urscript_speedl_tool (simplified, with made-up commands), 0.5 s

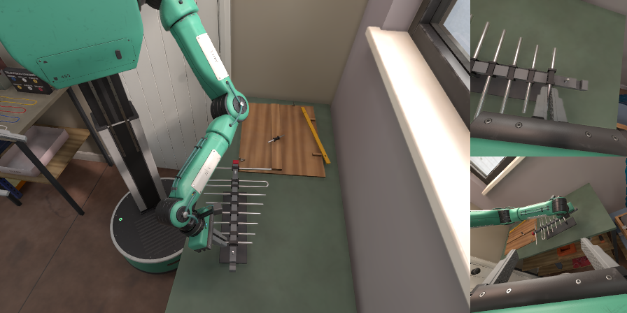R -475 437 354, 87 47 14, -8 41 -91, 110. L -34 772 327, 57 82 -2, -2 -1 -100, 6. Base. Camera 908, 0 76 65, 100 -1 0

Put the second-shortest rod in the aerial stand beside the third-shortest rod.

right: speedl(in_tool([0.000, 0.000, 0.000, 0.00, 0.00, 0.00]), a=5)
right: rq_move(0)
left: speedl(in_tool([-0.019, -0.001, 0.026, 0.02, 0.02, 0.01]), a=5)
left: rq_move(255)
set_base([0.000, 0.000, 0.000])
